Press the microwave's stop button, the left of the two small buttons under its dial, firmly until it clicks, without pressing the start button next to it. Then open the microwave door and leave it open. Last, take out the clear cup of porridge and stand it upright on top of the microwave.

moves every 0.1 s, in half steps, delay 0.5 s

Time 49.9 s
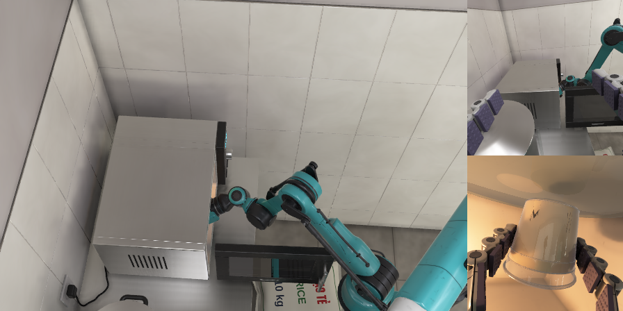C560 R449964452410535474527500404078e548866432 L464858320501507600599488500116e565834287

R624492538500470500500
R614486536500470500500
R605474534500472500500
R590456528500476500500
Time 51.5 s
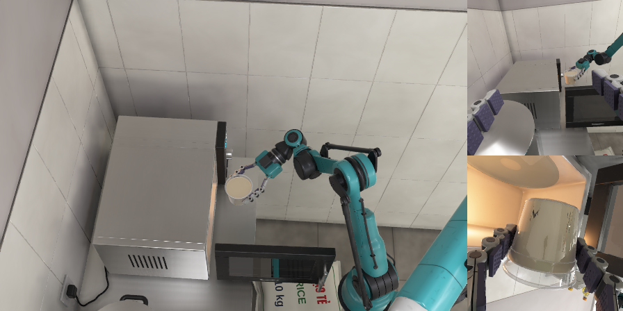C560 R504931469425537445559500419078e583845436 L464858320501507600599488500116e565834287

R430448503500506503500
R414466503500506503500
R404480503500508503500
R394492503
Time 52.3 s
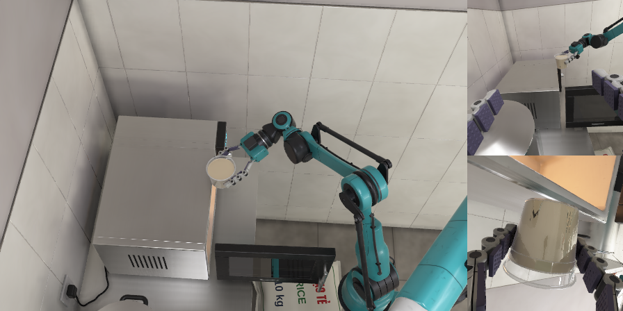C560 R485903470421535450553500415078e585836421 L464858320501507600599488500116e565834287

R442508501
R459510500
R473510499500502500500
R487506500
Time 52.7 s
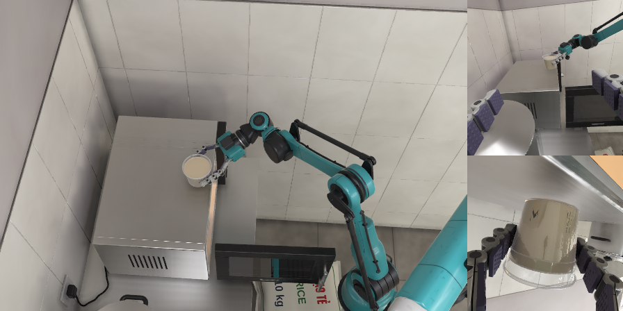C560 R467904471419536453550499414078e577840424 L464858320501507600599488500116e565834287

hold
hold
hold
hold
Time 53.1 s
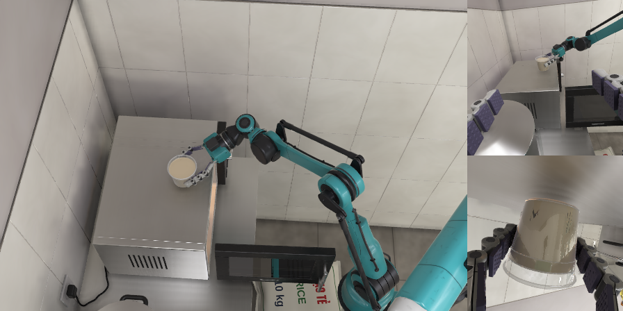C560 R458906471418535454549500413078e573843426 L464858320501507600599488500116e565834287

hold
R503494495
hold
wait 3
R503496497
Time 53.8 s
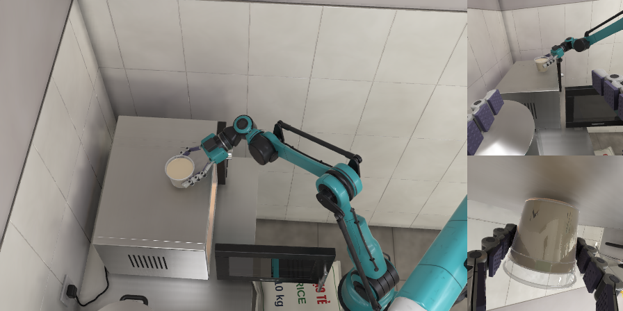C560 R457907472418536455548500412078e572844426 L464858320501507600599488500116e565834287

R503500497
R503502497
R503504497
R502504499
R502506499
R503494497
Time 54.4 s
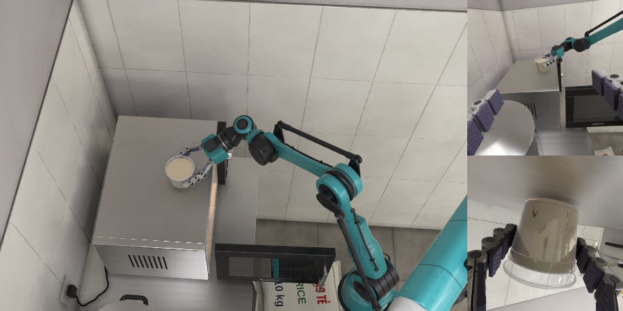C560 R457907471418536455548500412078e572843426 L464858320501507600599488500116e565834287

hold
hold
hold
hold
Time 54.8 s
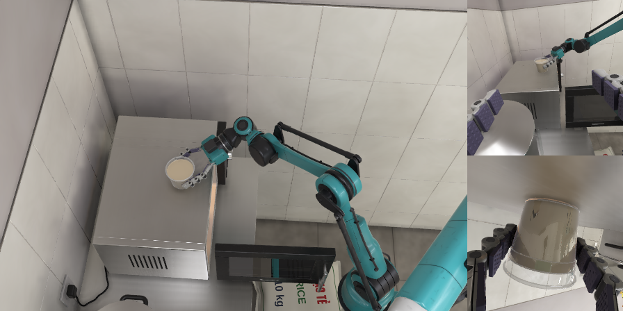C560 R457908471418535455548500412078e572844427 L465858320501507600599488500116e565834287

hold
R502496499500500500537
hold
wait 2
R503496497
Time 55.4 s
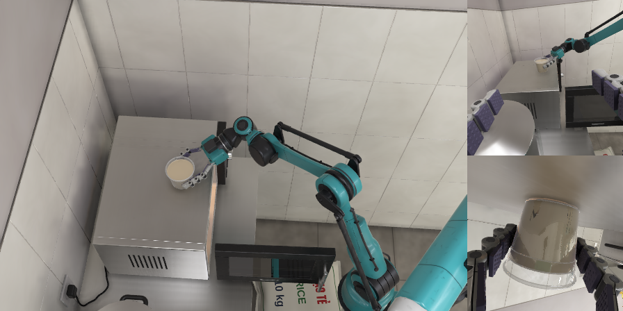C560 R457908471418536455548500412078e572844427 L464858320501507600599488500116e565834287

hold
R504496499
R519492508
R539486520
R565476532
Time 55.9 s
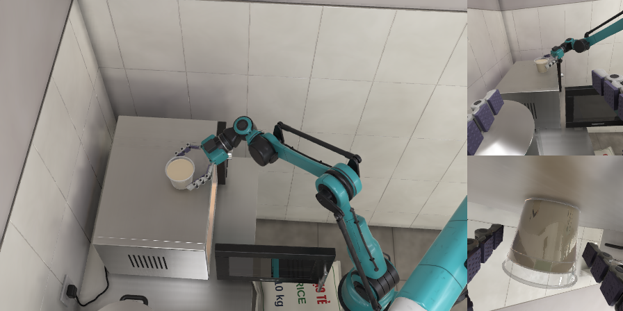C560 R457908471418536455548500412114e572844427 L465858320501507600599488500116e565834287

R580468541
R589458546
R590452548
R582450541
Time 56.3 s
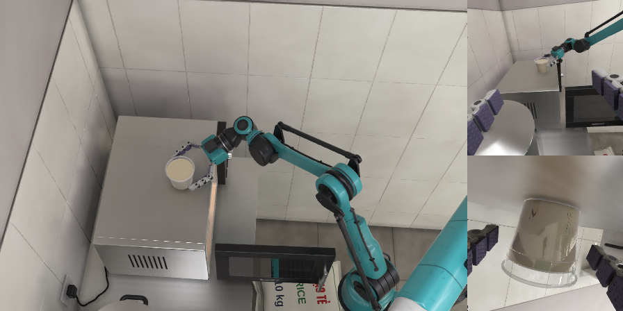C560 R457908472418536455548500412116e572844427 L464858320501507600599488500116e565834287

R569454534
R545468520
R522482508
hold
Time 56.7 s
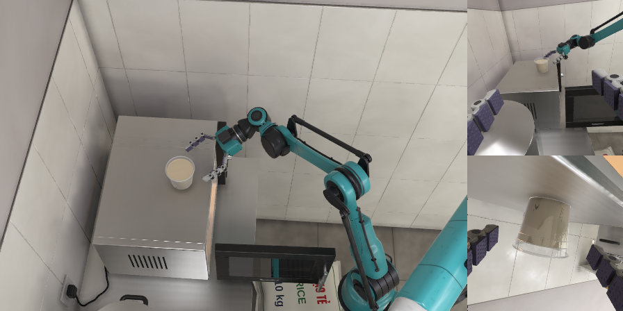C560 R470903479418536455548500412116e578841427 L465858320501507600599488500116e565834287

hold
hold
hold
hold
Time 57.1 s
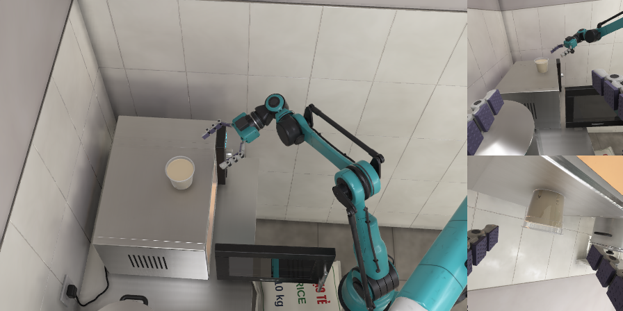C560 R483896485418536455548500412116e584839426 L465858320501507600599488500116e565834287

hold
R502496499
hold
hold
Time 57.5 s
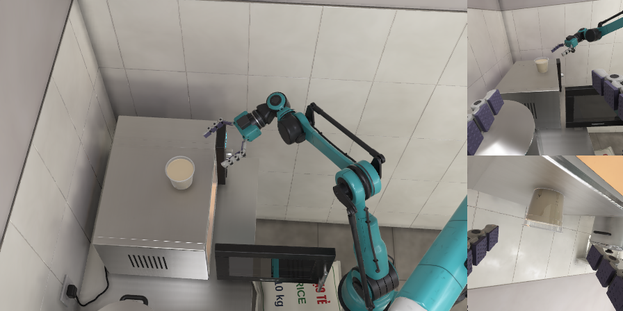C560 R483895486418536455548500412116e584839426 L464858320501507600599488500116e565834287

R503496497
hold
hold
hold
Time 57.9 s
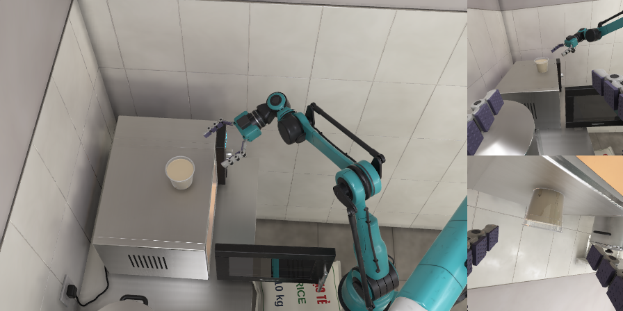C560 R483895486418536455548500412116e584839427 L464858320501507600599488500116e565834287

hold
hold
hold
hold
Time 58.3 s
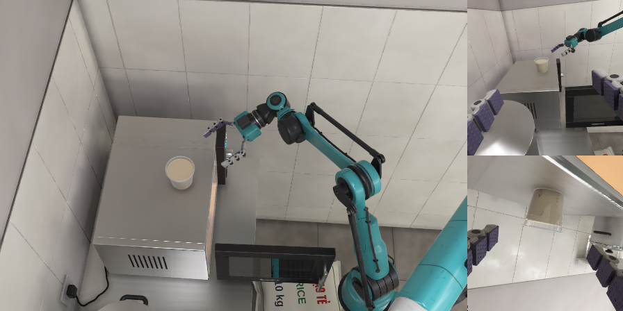C560 R483895486418536455548500412116e584839427 L464858320501507600599488500116e565834287

done
